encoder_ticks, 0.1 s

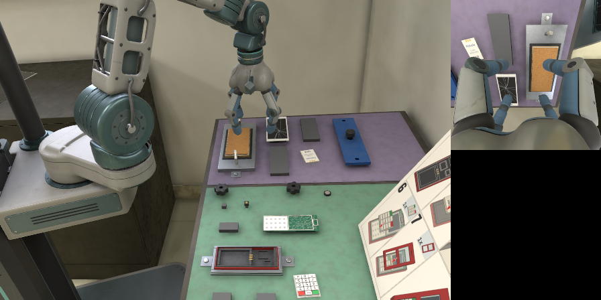R joints 45 -73 16 111 0 53 -88, 491 52 85, 0 0 -100, -45 89 0, 94, tips 0 -56 157, 56 0 158, 0 56 157, -56 0 157. Torso joints 538. Base. Camera 260 -788 579, 14 82 -55, 97 -23 -9
2561,1214,2231,3314,2045,2646,1042,94,0,-56,157,56,0,158,0,56,157,-56,0,157,538,0,0,2048

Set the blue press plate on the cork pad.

2546,1298,2309,3196,2047,2686,972,94,0,-56,157,57,0,158,0,57,157,-57,0,157,537,0,0,2048
